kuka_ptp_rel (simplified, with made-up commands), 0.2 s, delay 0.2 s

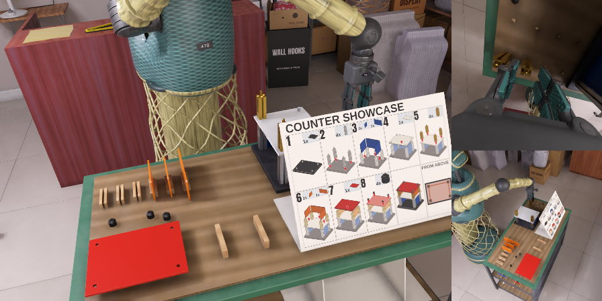R joints 120 -15 53 84 -49 -55 86, 630 334 902, 0 0 -100, -17 -99 1, 40. Torso joints 612. Camera 1474 -425 1491, -78 29 -56, 39 92 -8

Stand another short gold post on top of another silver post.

PTP_REL {A1 -0.60, A2 -0.49, A3 -0.57, A4 -0.37, A5 -0.10, A6 0.53, A7 -0.02}
